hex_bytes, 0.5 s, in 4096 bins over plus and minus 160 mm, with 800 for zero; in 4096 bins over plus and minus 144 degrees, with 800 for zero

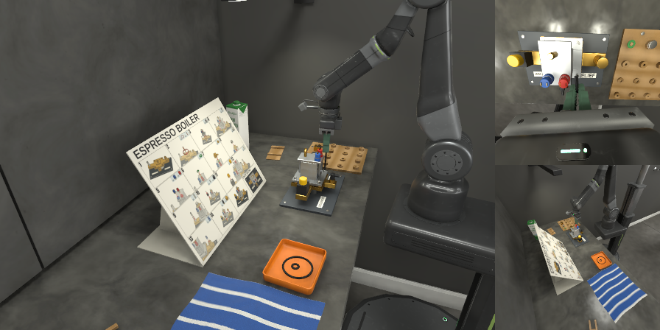R 253 508 1074, 0 100 1, 28 -1 96, 4. Base. Camera 664, -2 46 89, 100 4 0

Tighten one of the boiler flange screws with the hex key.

80280481D7FF7F8938FFF800800800
